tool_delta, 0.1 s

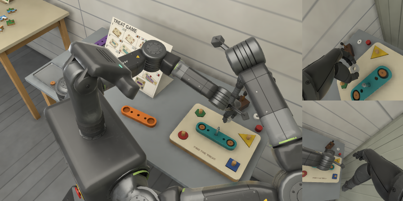R 294 552 510, 0 100 0, 83 0 55, 96, tips 15 -12 123, 21 106 124, 4 106 125, -13 107 122, -28 104 102. L 350 871 651, 0 100 0, -75 0 -67, 28, tips 16 -24 125, 24 -67 125, 6 -68 125, -10 -41 61, -21 -40 55. Base. Camera 1010, 1 76 65, 100 -1 0

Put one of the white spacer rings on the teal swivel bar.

R495492498499500500500 L503506496501500500485t500495499i499501499m500502499r500500500l500500500 B463482515
